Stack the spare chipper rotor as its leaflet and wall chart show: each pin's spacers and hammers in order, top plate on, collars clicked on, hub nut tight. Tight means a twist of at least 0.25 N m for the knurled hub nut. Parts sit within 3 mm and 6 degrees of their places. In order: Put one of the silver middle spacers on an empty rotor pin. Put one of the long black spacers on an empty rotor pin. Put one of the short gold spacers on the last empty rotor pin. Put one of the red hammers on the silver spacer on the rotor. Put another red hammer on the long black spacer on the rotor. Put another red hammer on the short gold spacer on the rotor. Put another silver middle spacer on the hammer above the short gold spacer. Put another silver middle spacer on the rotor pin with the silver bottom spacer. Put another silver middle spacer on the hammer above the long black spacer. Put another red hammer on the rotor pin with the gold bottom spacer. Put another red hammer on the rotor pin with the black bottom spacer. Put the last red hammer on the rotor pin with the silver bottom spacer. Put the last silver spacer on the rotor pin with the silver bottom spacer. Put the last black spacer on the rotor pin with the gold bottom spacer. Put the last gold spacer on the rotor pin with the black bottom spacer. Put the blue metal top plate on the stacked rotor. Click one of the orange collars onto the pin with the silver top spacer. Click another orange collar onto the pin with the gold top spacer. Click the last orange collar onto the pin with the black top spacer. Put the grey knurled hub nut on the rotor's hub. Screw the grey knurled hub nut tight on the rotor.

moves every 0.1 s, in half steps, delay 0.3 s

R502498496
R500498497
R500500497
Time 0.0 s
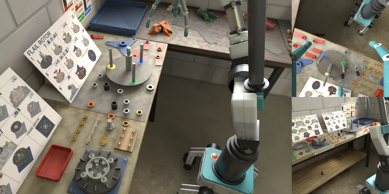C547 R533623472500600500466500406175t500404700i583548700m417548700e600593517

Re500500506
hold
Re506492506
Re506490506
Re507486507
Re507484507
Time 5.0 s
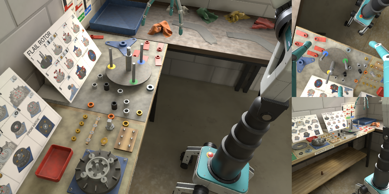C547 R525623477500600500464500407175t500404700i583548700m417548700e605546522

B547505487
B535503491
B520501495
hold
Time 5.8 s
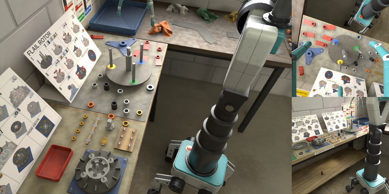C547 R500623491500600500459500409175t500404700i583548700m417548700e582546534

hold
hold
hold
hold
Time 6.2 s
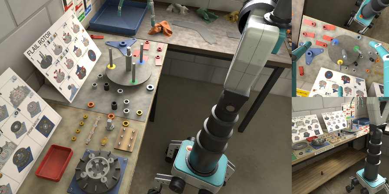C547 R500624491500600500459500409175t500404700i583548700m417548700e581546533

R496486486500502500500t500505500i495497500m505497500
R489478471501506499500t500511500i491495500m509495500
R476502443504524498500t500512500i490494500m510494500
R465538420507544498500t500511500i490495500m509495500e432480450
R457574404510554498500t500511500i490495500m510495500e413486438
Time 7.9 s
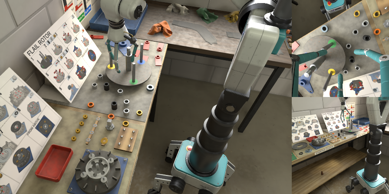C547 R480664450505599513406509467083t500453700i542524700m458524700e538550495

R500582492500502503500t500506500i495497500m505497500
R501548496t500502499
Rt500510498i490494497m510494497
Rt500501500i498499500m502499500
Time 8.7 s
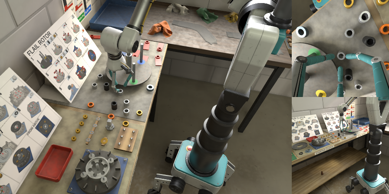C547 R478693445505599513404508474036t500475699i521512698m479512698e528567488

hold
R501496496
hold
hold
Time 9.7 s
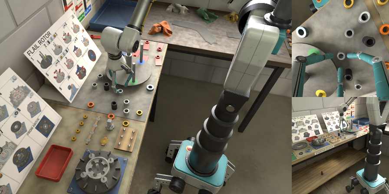C547 R478694445505599513404508473044t500472700i524514699m476514699e528567488

R501516499
hold
hold
hold
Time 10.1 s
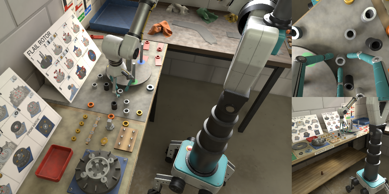C547 R479702445505599513404509474044t500472700i524514699m476514699e526575489

hold
Rt500505500i496498500m504498500
hold
Rt500505500i496498500m504498500
Rt500505500i496498500m504498500
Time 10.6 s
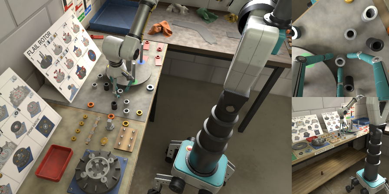C547 R479703445505599513404508473044t500472700i524514699m476514699e526576489

Rt500505500i496498500m504498500
Rt500505500i496498500m504498500
Rt500505500i496498500m504498500
Rt500501500i496498500m500499500
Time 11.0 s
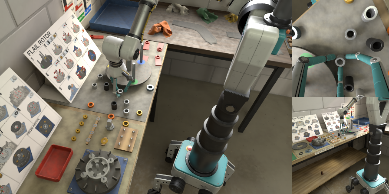C547 R479703445505599513404508473032t500479700i519511699m481511699e526576489

Rt500503499i497498499m504498499
Rt500510497i489493496m512493496
R501494499t500513495i486491494m516491494
R501488499t500512496
R501470499
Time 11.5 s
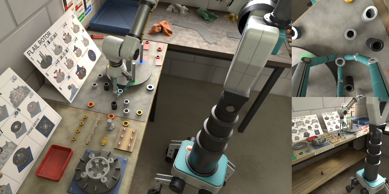C547 R479703445505599513404508473025t500482700i516509700m483510700e526576489

R503448500t500510497i485491494
R507416504
R516384509t500511497i484490494e533424527
R528360520t500513496i482489493m517490494e546408536
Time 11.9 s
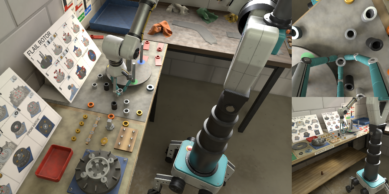C547 R479701445505599513404508474022t500485699i516509699m485509699e527575490

R535350527t500514495i480488492m519489492e559402545
R547354537t500515495i479488491m520488492e568410553
R559364548e577418558
R562398548m520489492e572438557
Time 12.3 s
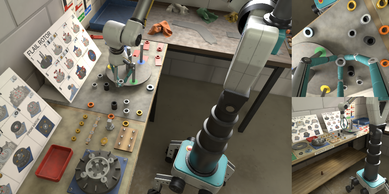C547 R481684447504599513404508473022t500485699i515509699m485509699e532563494

R556448542e553466548
R540488531e530490532
R521504516
R507502504500500497500
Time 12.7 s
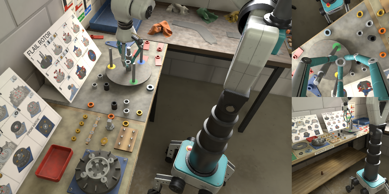C547 R490661455504599513404507473021t500485699i515509699m485509699e545548504

hold
hold
hold
R503506500497500503500
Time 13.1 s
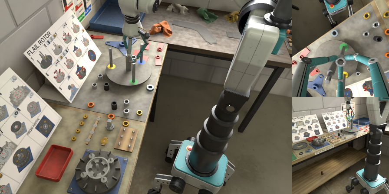C547 R495660459505599513404508473021t500485699i515509699m485509699e549546508

R504514501492500506500
R506522503492500506500
R504524501493500505500
R503528500
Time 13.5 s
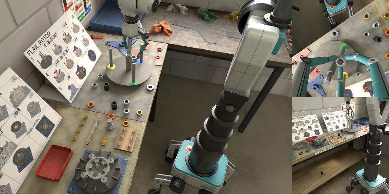C547 R495660459505599512404508473021t500485699i515509699m485509699e549547508

R503532497
R501548499e484524499
R501568496e477532495
R501586496t500514495i479487491m521490492
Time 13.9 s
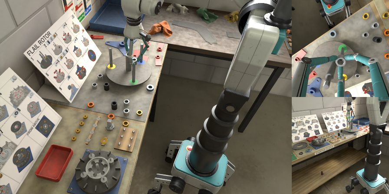C547 R495665460502600508404504473021t500485699i515509699m485509699e550549512

R501594496
R503592497
R501584496e476566508
R501564496e484562512
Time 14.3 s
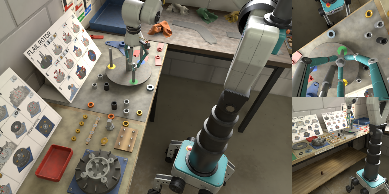C547 R495675460502600508404504473021t500485699i515509699m485509699e546554511

R501544496e492554517
R503522497
hold
hold
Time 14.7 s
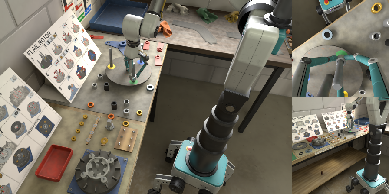C547 R495690460503600508404505473021t500485699i515509699m485509699e541565511

R501498496
hold
hold
Rt500507498i489494496m511495496
R501496496t500501500i500500501m500500501
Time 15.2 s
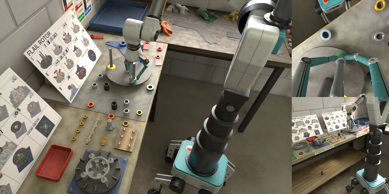C547 R495694460502600508404504473021t500485698i515509699m485509699e541569513

Rt500499500i501500500m499500500
R500492497t500498500i501500500m499501500
R500472497i502501499m499501499
R501442499t500498500i502501500
R501402499t500491500i507504500m494504500
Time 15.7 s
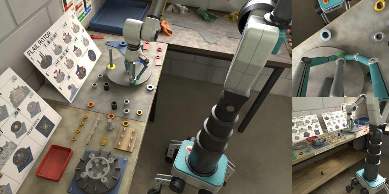C547 R495693460502600508404504473025t500484699i516510700m483510700e541569513

R500370497500502500500t500490500m494503500e542424511
R491350498500504500500
R477354493500510500500
R440408489499526501500i501500500
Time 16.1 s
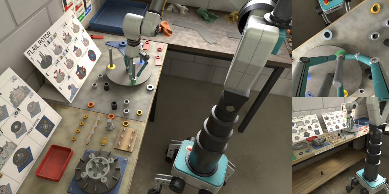C547 R495686460502600508404504473032t500479699i520512699m480512699e543564514

R403478482494540503500e464510462
R383548478494550503500
R381588479493552505500
R391608480493554505500
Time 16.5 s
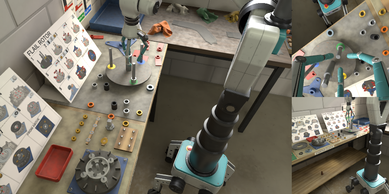C547 R491662459501600507402503479043t500472699i524514699m476514699e549552513

R404614484493552505500e435596449
R427604488496536504500e451584459
R451584491e466568469
R476552494499506504500e484540485
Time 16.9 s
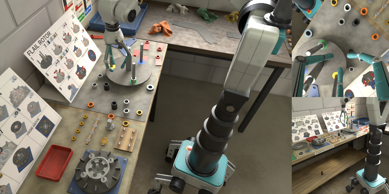C547 R471674455502600503400501509044t500472699i525514699m476514699e537563504

hold
hold
hold
hold
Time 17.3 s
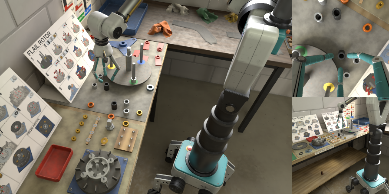C547 R461689454501600500403501525044t500472699i525514699m476514699e530575498

R503520497
R503540497
R503556497
R500554497
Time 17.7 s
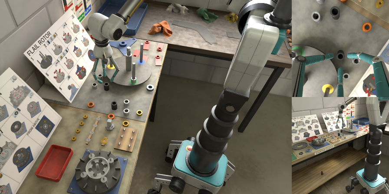C547 R461690454500600500403500525044t500472699i525514699m476514699e530575498

R501538496
hold
hold
hold
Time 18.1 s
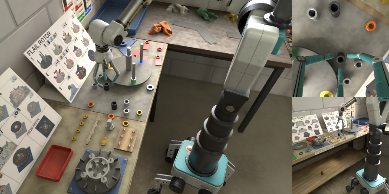C547 R461698454500600500403500525044t500472699i525514699m476514699e529581497

Rt500501500i498499500m501499500
R501498499t500504500i496498500m503498500
Ri496497500
Rt500503500i496497500m503498500
Rt500503500i496498500m503498500
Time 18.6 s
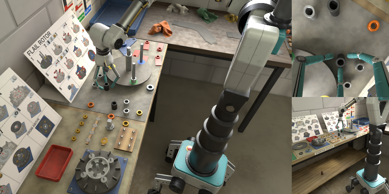C547 R461701454500600500403500525043t500472699i524514699m476514699e528582497

Rt500503500i496498500m503498500
Rt500503500i496498500m503498500
Rt500503501i496498500m503498501
Rt500503501i501500500m503498501
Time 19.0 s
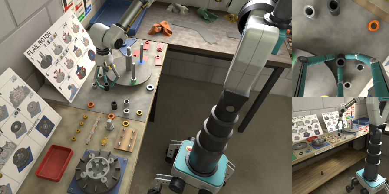C547 R461701454500600500403500525032t500477699i519511699m480511699e529582497

Rt500504500i501500500m500501500
Rt500506500
Rt500503499i496498499m505497498
Rt500505498i489494497m511493497
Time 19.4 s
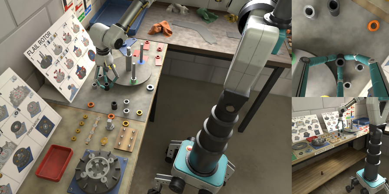C547 R461701454500600500403500525026t500481700i516509700m483509700e529582497

Rt500506497i487492495m513492496
Rt500509497i485492495m514494496
Rt500511496i484492494m515494495
hold
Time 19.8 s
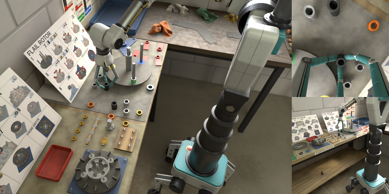C547 R461701454500600500403500525023t500484699i517509700m484509699e529582497

R501490499t500510497i484491494
R501480499m515493495
R501460499e504476501
R506438503e509462508
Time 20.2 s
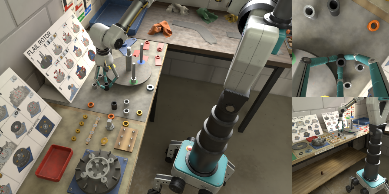C547 R461701454500600500403500525021t500485698i516509699m485509699e529582497

R519408517i483490493m516493494e524440527
R537386536t500511496i481489492m519492493e544424550
R552376555t500513495i479488491m521491492e560416565
R563374565t500514495i477488491m521490492e573416571
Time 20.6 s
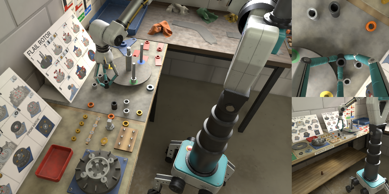C547 R461695454500600500403500525021t500485698i516509699m485509699e529578497

R567376569e582422571
R569376570t500513496i478488491e587428568
R572378573m521490492e593434565
R573386577
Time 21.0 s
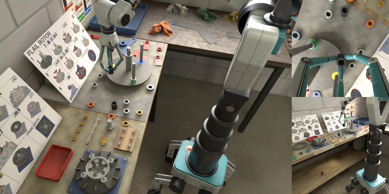C547 R468676462499600500403499525021t500485698i517508699m486509699e539564508

R582420588
R594460599
R600500607e607508578
R596522603e603520571
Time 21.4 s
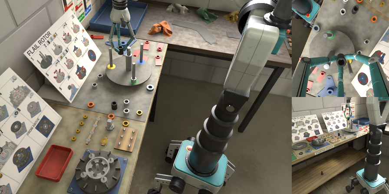C547 R480655475499600500403499525021t500485698i517508699m486509699e555551520

R579536582
R557538557t501513496i477489491e556540545
R533526529
hold
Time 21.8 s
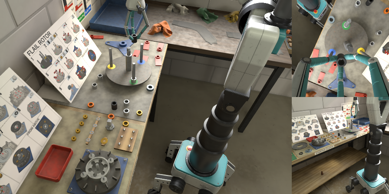C547 R496652493499600500403499525021t500485698i517508699m486509699e575551533

R504500498501500499500
R501498496
R500498497501500499500
hold
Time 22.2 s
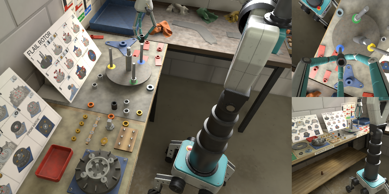C547 R504658501500600500403500525021t500485698i517508699m486509699e582556539

R504504498500500503500t501512497m522491492
R507512498500500508500e521526519
R508522500502500510500e524536524
R507528498e517542523
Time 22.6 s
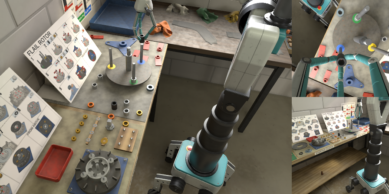C547 R504658501501600500403501525021t500485698i517508699m486509699e582556539

R503536497500500503500t501512496i476490490m521490492
R501548496
R500566497
R501586496e484560512
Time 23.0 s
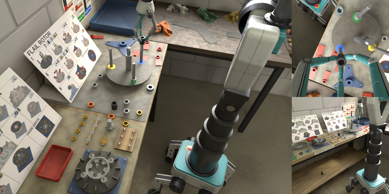C547 R505661501496600501403496525021t500485699i517508699m486509699e584560541

R501600499e488574516
R501604499
R501592499
R501568496500500503500t501511496m521491492
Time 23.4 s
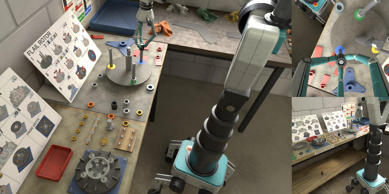C547 R505672501496600501403496525021t500485699i516509699m486509699e582567543

R503540494t501511496
R503518497
hold
hold
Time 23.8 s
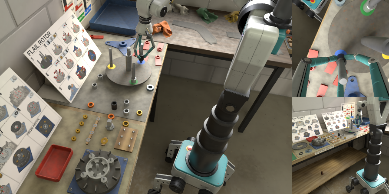C547 R504689501496600500403497525021t500485699i516509699m486509699e578578544

hold
Rt501508497i482492493m516493494
R500494497t500503499i494497498m505498498
Rt500499500i501500500m499500500
R500492497t500499500i501501500m499501500
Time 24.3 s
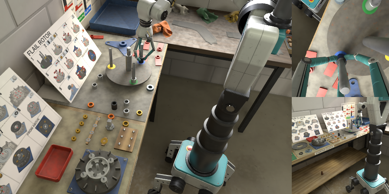C547 R505691501495600500403496525021t500485698i516509699m486509699e578579544

R501474496t500498500i501501500m499501500
R501446496t500498500i501501500m499501500
R500406497t500494500i504502500m496502500e526452502
R501376496t500490501i506504500m493504500
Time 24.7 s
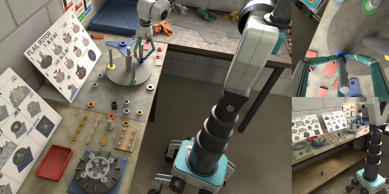C547 R504691501495600500403496525025t500484698i518510700m484510699e578579544

R499354489
R501356472m496502500
R501392431500500497500t500498500e486442477
R500436387501500496500m499500500e448448462
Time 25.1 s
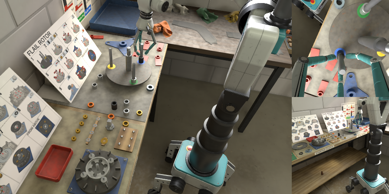C547 R504678501495600500403495525036t500477699i522512700m479513699e582572544

R500474354e421460450
R499494343501500496500e409470442
R498504342e405482438
R501514344498500496500e403488431
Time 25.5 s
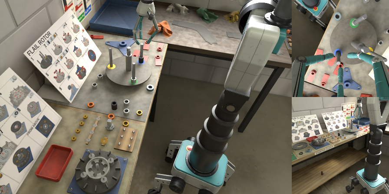C547 R504658492495600500403495525044t500472699i525514700m476515699e581562541

R501532347e400502426
R500552354e400518423
R500570360499500499500e399530417
R499582367
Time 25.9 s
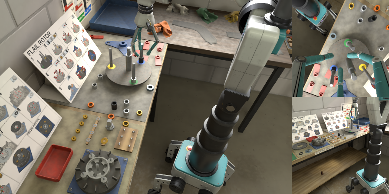C547 R504659465498600501403497525044t500472699i525514700m475514699e563557529

R501590371499500499500
R501592374
R501596380
R500598392497500500500e435570411
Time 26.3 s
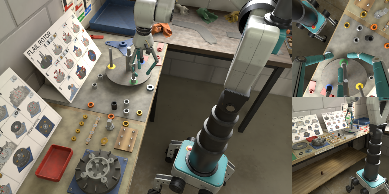C547 R504669441499600501403499525044t500472699i525514700m475514699e545561514

R500590419
R502574448
R502544474
hold
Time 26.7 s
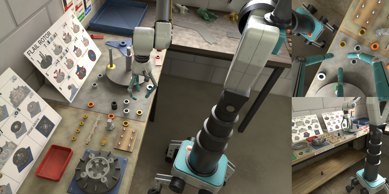C547 R503686421500600501403500525044t500472699i525514700m475514699e531572497

R503504497
hold
hold
hold
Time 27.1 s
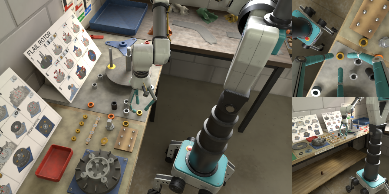C547 R503696414500600500403500525044t500472699i525514700m475514699e527579491

R503516497
R503534497
R503546497
R501544499
